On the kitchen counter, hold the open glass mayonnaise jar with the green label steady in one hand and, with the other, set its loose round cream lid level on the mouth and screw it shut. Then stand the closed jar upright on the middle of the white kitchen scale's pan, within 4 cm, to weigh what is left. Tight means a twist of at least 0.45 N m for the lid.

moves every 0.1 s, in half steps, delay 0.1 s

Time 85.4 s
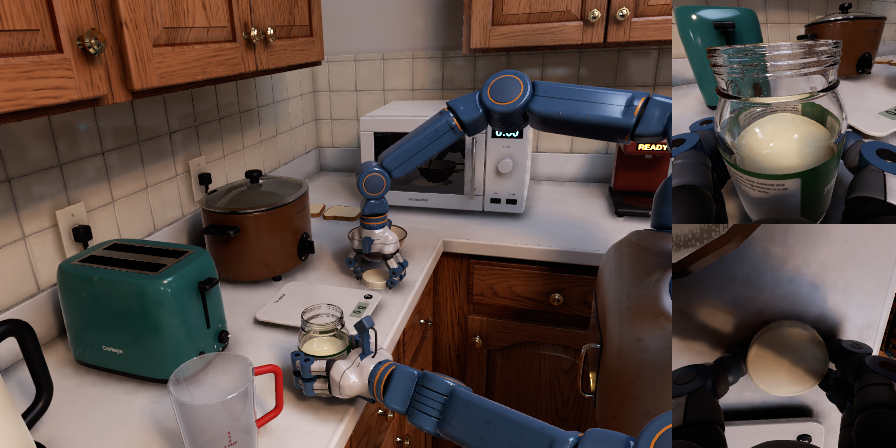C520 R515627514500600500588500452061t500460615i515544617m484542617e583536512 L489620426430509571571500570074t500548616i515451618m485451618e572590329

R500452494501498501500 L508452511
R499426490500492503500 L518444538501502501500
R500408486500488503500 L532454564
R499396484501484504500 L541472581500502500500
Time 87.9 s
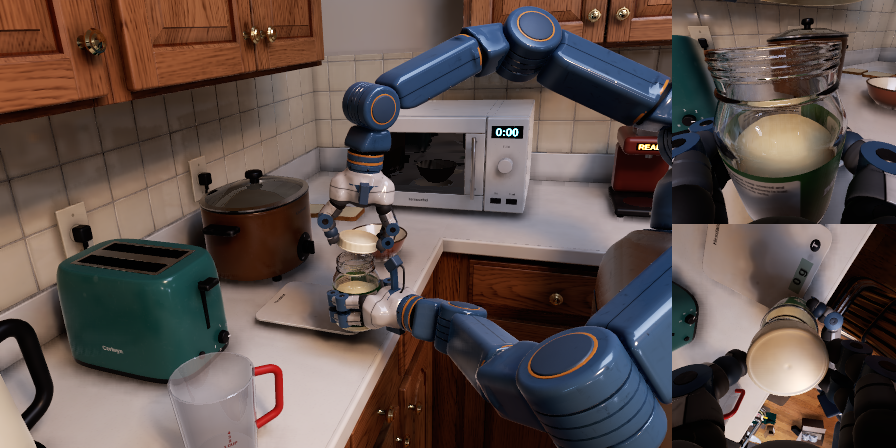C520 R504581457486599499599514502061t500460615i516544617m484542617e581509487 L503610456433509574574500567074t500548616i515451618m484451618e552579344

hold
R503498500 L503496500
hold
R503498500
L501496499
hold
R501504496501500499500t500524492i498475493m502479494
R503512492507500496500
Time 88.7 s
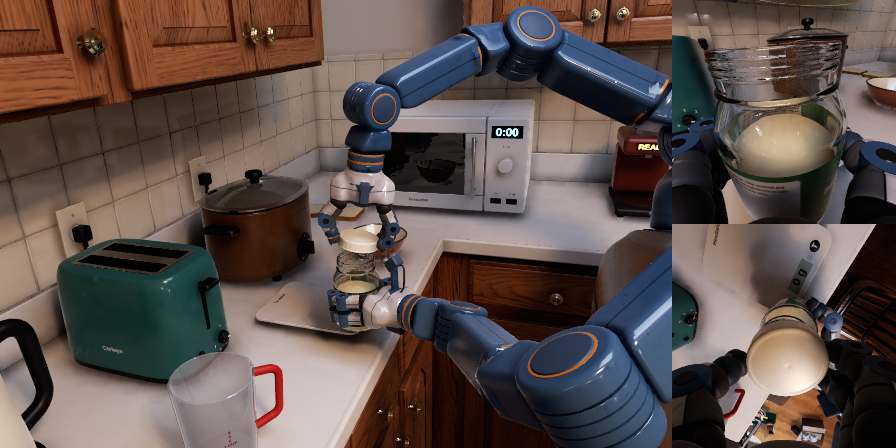C520 R504581457486599500599514502061t500460615i516544617m484542617e581509487 L504610456433509574574500567074t500548616i515451618m484451618e552579344

R501520490507500496500
R501522493
R496516499
R490508501
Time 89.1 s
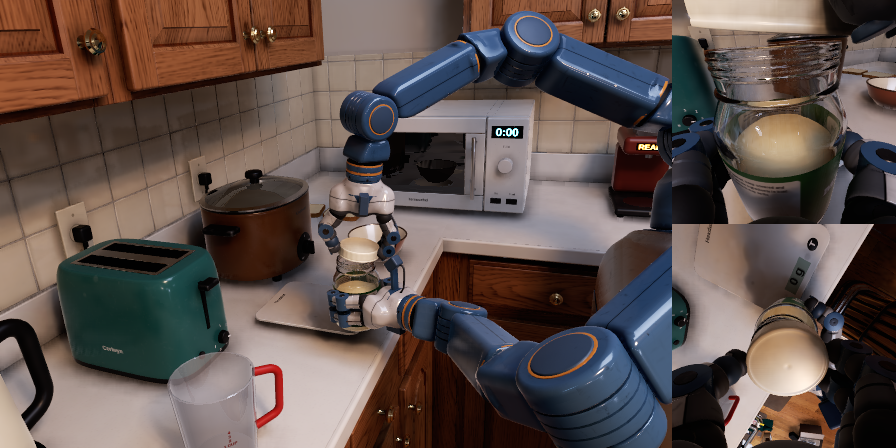C520 R504586455488599503599512503061t500459615i516544617m485542617e579512485 L503610456433509574574500567074t500548616i515451618m484451618e552579344

R489506500500506494500
R493508499500516486500
R499510499499526484500
R501514501497534489500
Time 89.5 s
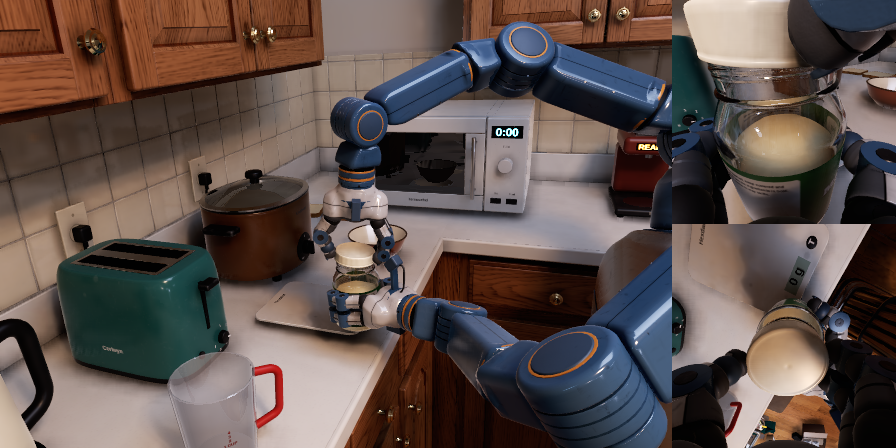C520 R502588455496600503600505494061t500459615i516544617m485542617e575518480 L503610456433509574574500567074t500548616i515451618m484451618e552579344

R504512501497530494500
hold
hold
hold
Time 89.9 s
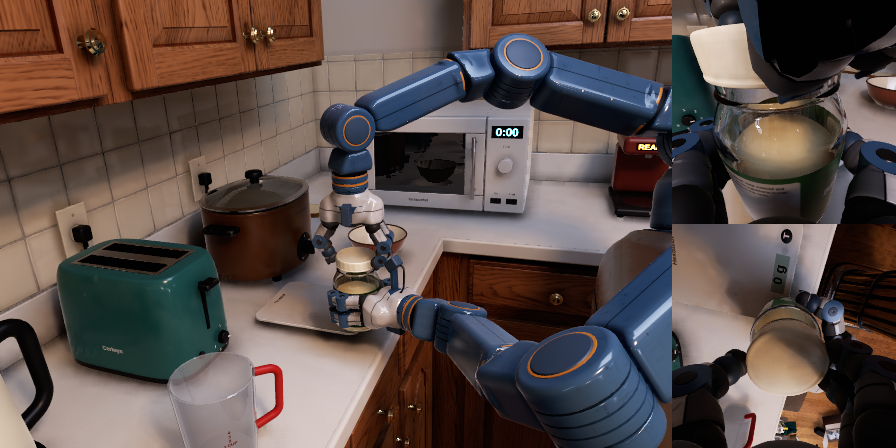C520 R502589456500600502598500478061t500459615i516543617m485542617e574519479 L503610456433509574574500567074t500548616i515451618m484451618e552579344

R501502501501544501500i497476494
R500502503500588503500
R501502501500602503500e501496499
R503502503500604503500 Li503524495m503524495
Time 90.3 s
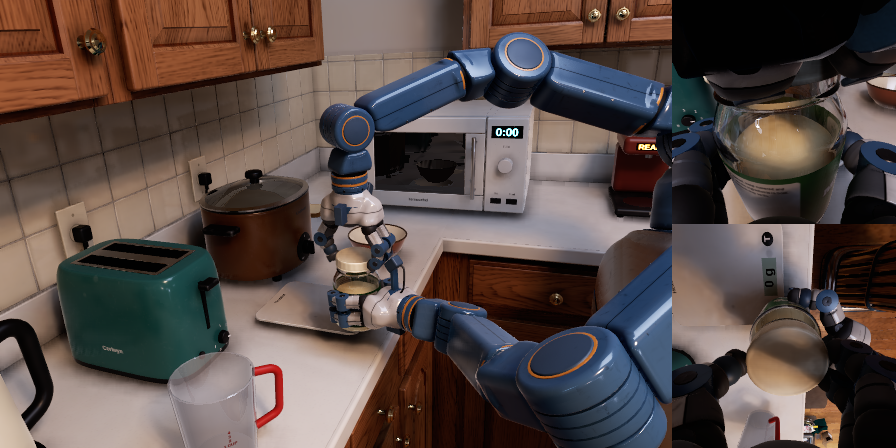C520 R502589456501600502580501440061t500459615i516543617m485542617e574519478 L503610456433509574574500567074t500548616i514451618m484451618e552579344

R503502503501604504500
R503502503501604504500
R504502501500606503500
R504502501501604501500
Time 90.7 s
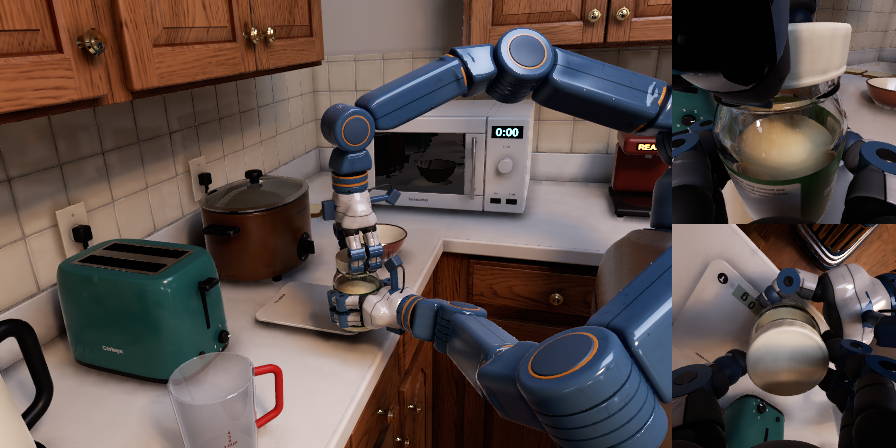C520 R502589456500600502513502401061t500459615i516543617m485542617e575516476 L503610456433509574574500567074t500548616i515451617m484451618e552579344

R504502501501604501500
R503502500500604503500
R504502499501604504500
R504502499503604503500
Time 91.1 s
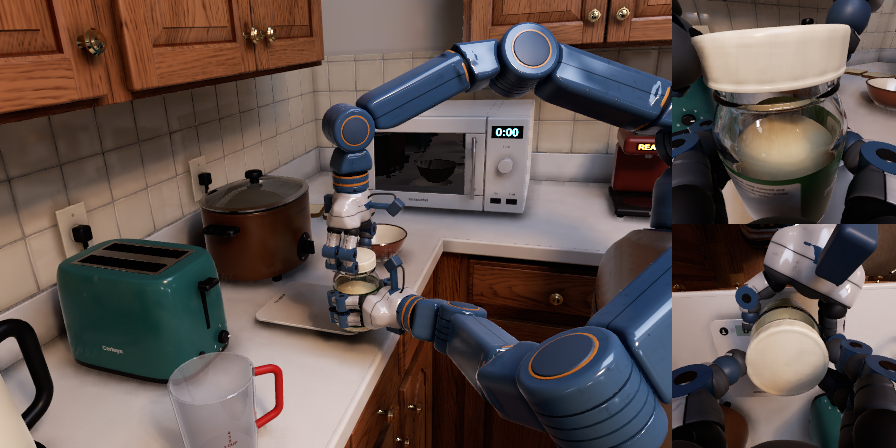C520 R503589457500600502438502421061t500459615i516543617m485541617e575514473 L503610456433509574574499567074t500548616i514451617m484451617e552579344

R504502499501604501500
R504502499500604503500
R504502499500604503500i496476494
R504502496501604501500
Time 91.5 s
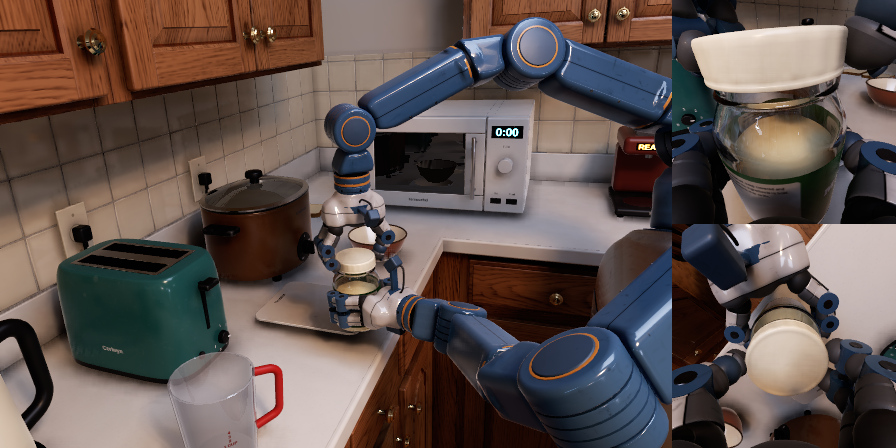C520 R503589456500600502401500489061t500459615i516543617m485541617e576512469 L503610456433509574574499567074t500548616i514451617m484451617e552579344

R503502497501604501500
R503502497500604503500
R503502497500604503500
R503502497499604501500
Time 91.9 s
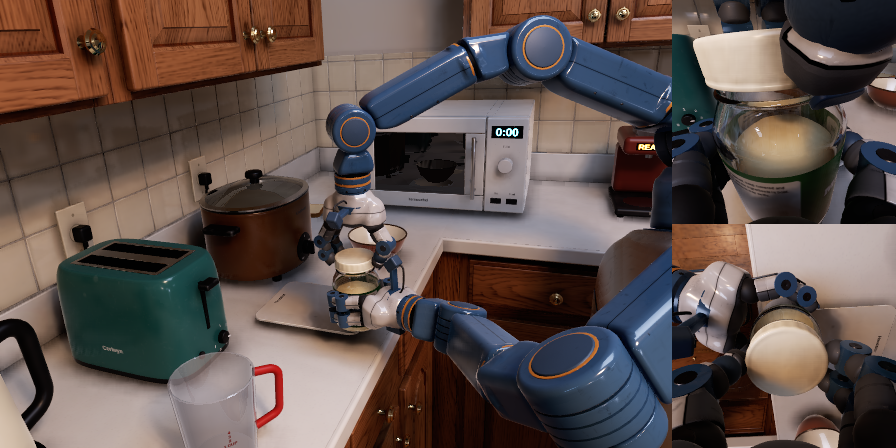C520 R503590456500600503423498563061t500459615i515543617m484541617e577511464 L503610456433509574574499567074t500548616i514451617m484451617e552579344

R500502497500604503500
R500502497500604503500
R500502497500604503500
R500502497500600503500
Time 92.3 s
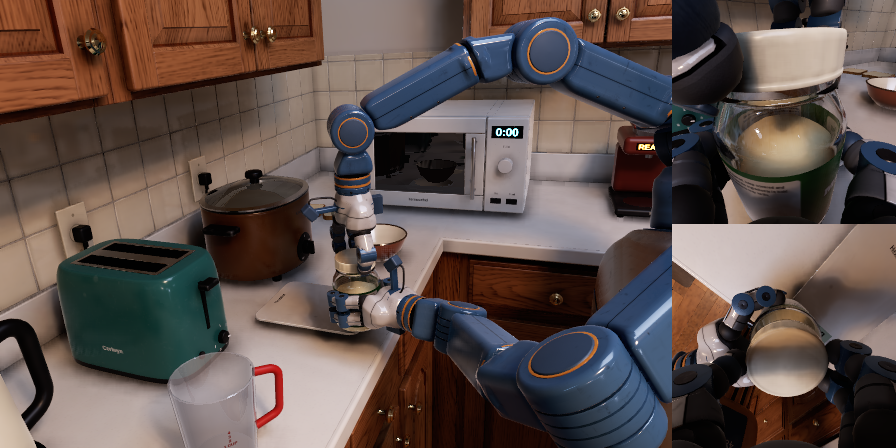C520 R503590456500600503491497600061t500459615i516543617m485542617e577511459 L503610456433509574574499567074t500547616i514451617m484451617e552579344

R501502499499586501500
R501500499499566501500i492477494
R501500499500540503500m496478495
Ri488478494m494477495
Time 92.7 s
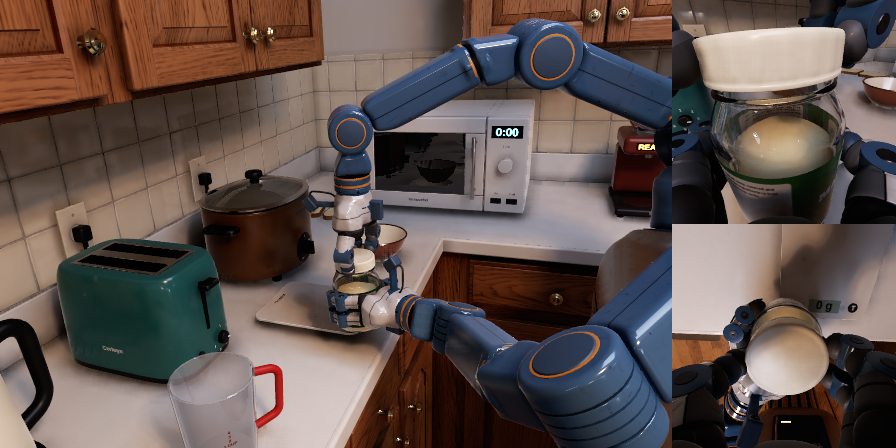C520 R503590455501600502543498590061t500459615i522542617m491543616e577511456 L503610457435509576576499565074t500546615i514450618m484450617e552578344

Lt500477495i504526495m504526495
R500502503500508500500i486478494m492477495
hold
hold
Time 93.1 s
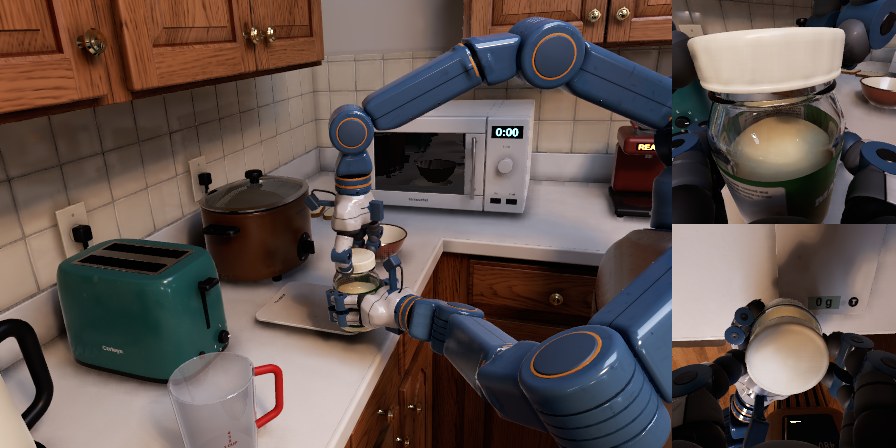C520 R503590455501600502544498590061t500459615i522542617m491543617e577511456 L504610456436509576577499564074t500546615i515450618m484450618e553578343

R500500503500496500500t500519495i491481496m498482497
R500498503500486500500t500507499i498494500m498494500
R500496503501492501500t500499500i501500500m501500500
R500492503501500501500
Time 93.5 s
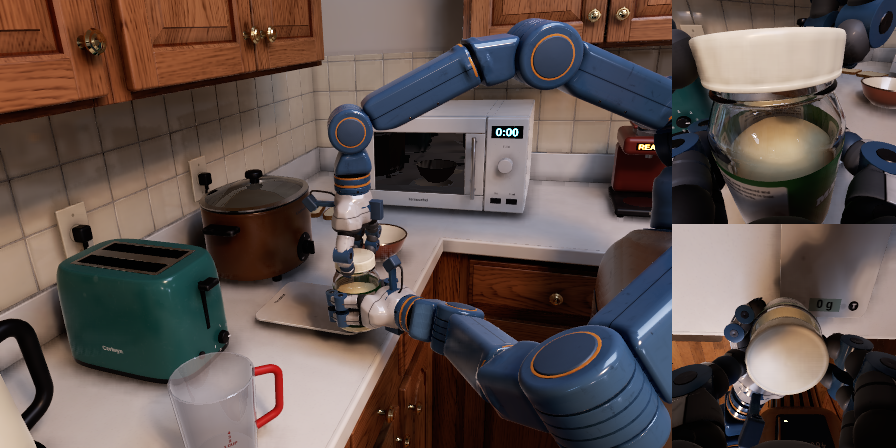C520 R503589455501600502536498593062t500458615i520543617m489543617e577511457 L503610456435509575576499565074t500546615i515450618m484450617e552578344

R501486501t500499500i501500500m501501500
R501478501
R501460501t500497500i500503500m501503500
R506446506t500495500i498503500m499503500 L501498501
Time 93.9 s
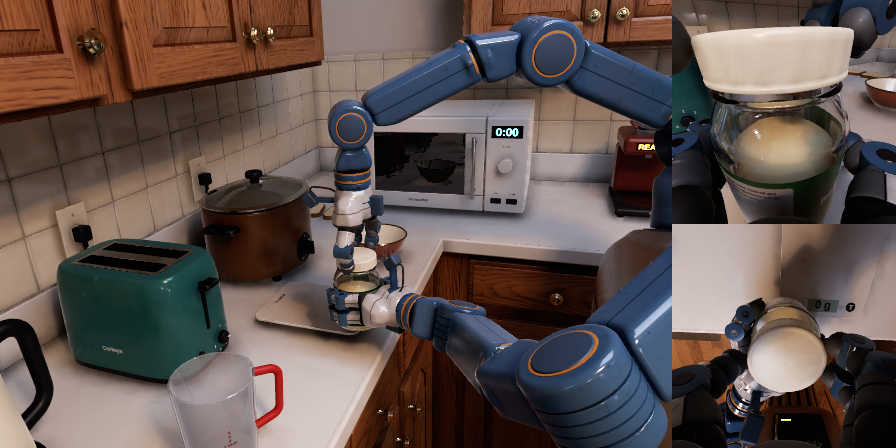C520 R503586455500600502537498593066t500456616i522544617m490545617e578509457 L503609456433509574574500567074t500547615i517452617m486451617e552579344

R518436521t500491500i496509500m497508500 L489498514t500474494i501523496
R532434541t500497500i495502500m496502500 L474496531
R547452558t500494500i496506500m496506500 L463496548
R555472567t500497500i497503500m497503500 L456498561
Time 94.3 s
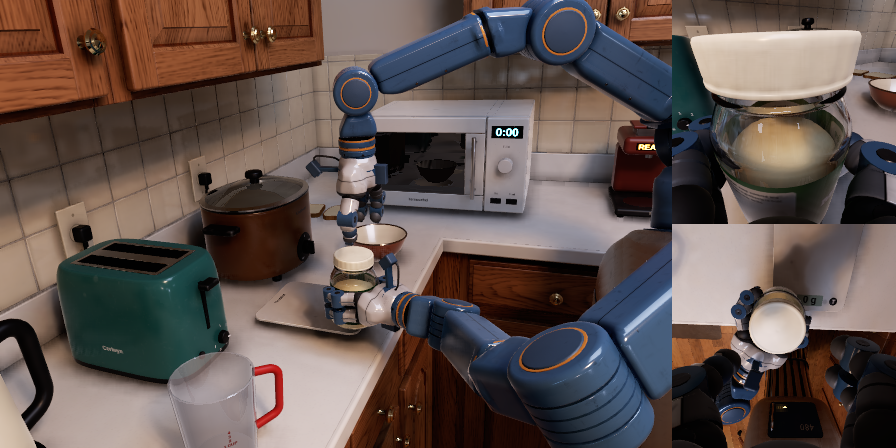C520 R508572462500600502537498593077t500450616i518549618m487550617e585498461 L499609461433509574574500567073t500547615i517452617m486451617e549579351

R555482569t500492500i498507500m498507500 L452498565
R552486567t500497500i499502500m499501500 L449496565
R548488557t500495500i500505500m500504500 L450496561
R541490547m500502500 L455498557
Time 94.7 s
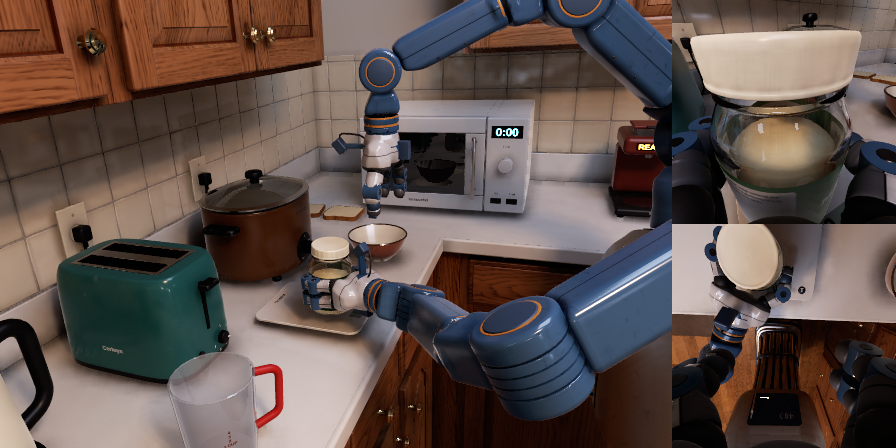C520 R520569477500600502537498593087t500445616i515553618m485554617e593488469 L488610476433509574574500567073t500547615i517452617m486451617e544580367

R530492535t500496500i500504500m500504500 L466510545i500522496m501524496
R521494524 L474518531
R511496511m500502500 L487522516
R506498503 L496520504t500480497i500517498m501519498
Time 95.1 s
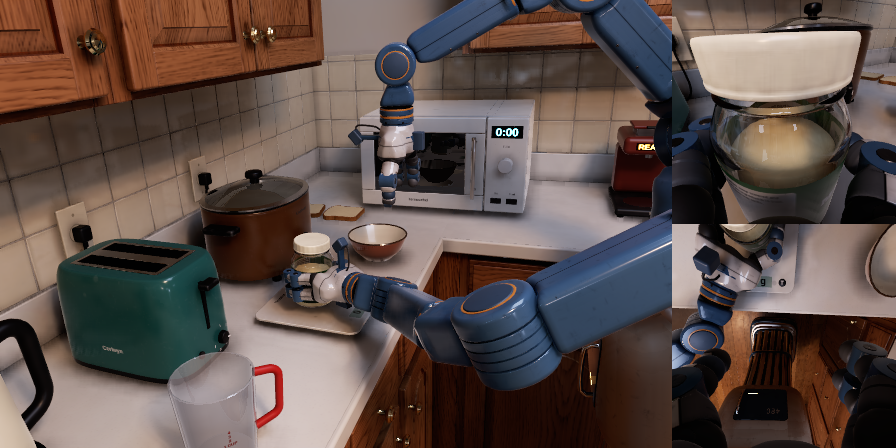C520 R525568484500600502537498593094t500441616i515557618m485558618e597485472 L481613485433509574574500567073t500547615i516452617m486451617e544583377

L499510499t500493500i500506500m500507500
R501498499 L501502499t500501500i501500500m500499500
Lt500501500i500499500
Lt500501500i500499500m501498500
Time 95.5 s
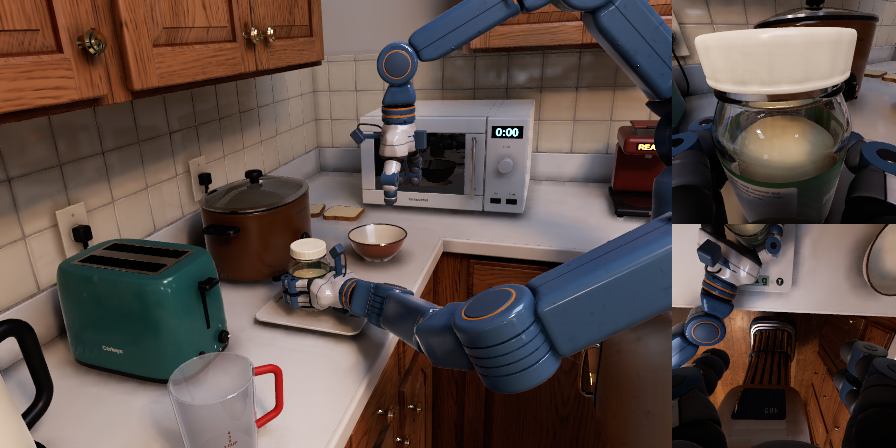C520 R525567484500600502537498593094t500441616i515557618m485558618e597485472 L480615485433509574574500567077t500550616i516450617m486450617e544584378

Lt500501500i500499500m501498500
Lt500506500i500496500m500495500
Lt500510500i500492500m499491500
Lt500508500i500492500m499494500
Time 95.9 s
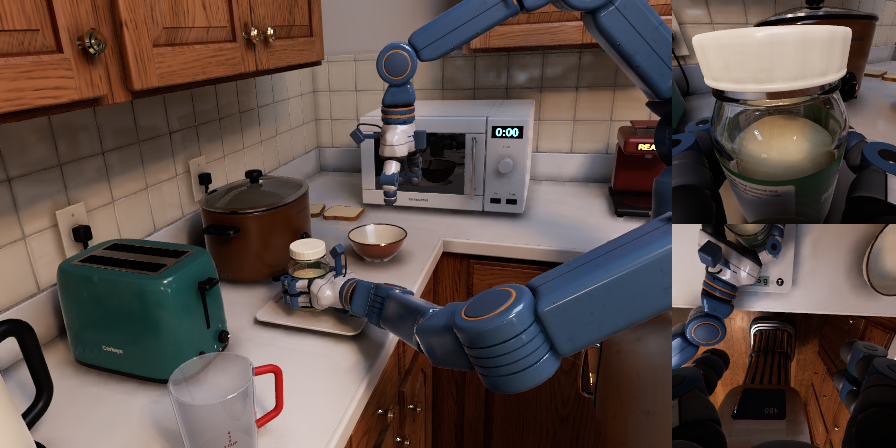C520 R525567484500600502537498593094t500441616i515557618m485558618e597485472 L480615485433509574574500567084t500553616i516447617m486446617e544584378

Lt500504500i499496500m499498500
Li499499500
Li499501500
Li500501500
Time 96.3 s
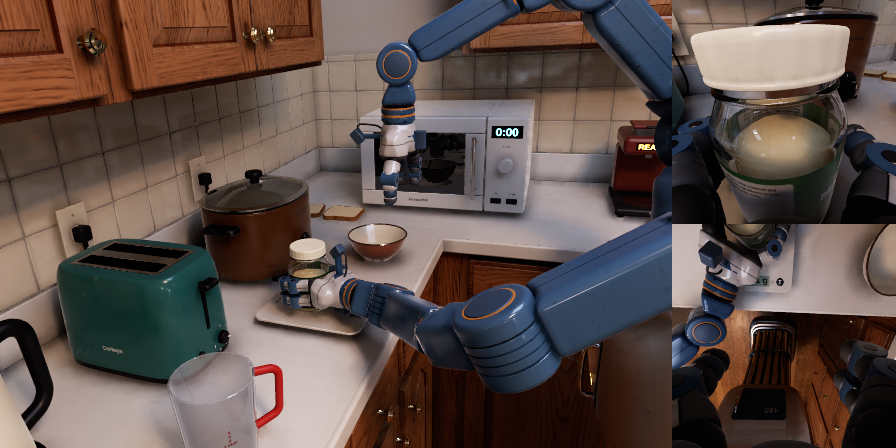C520 R525567484500600502537498593094t500441616i515557618m485558618e597485472 L480615485433509574574500567094t500558616i515442617m485442617e544584378

hold
hold
L513496484t500504500i500497500m500497500
L527494470t500503500m500498500
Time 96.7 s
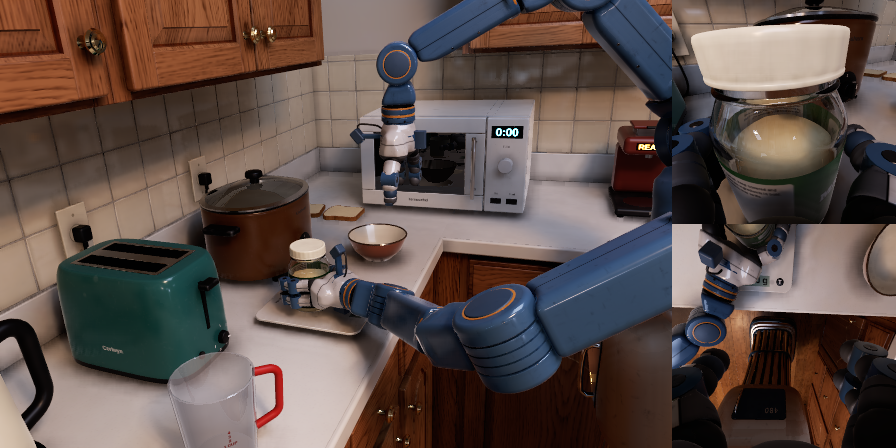C520 R525567484500600502537498593094t500441616i515557618m485558618e597485472 L481615485433509574574500567094t500559616i515443617m485442617e544584376

L540492455t500506500i500494500m500494500
L550486445t500502500i500498500m500497500
L552478439t500507500i500493500m500493500
L552470439m500494500
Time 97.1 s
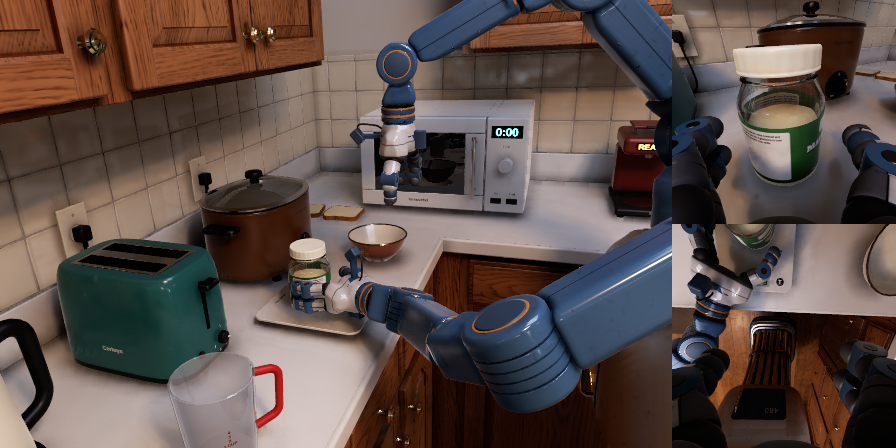C520 R525567484500600502537498593094t500441616i515557618m485558618e597485472 L490613474433509573574500568103t500563616i515438617m485438617e546581362

L547464448
L540462458
L530466468e509480460
L521472476
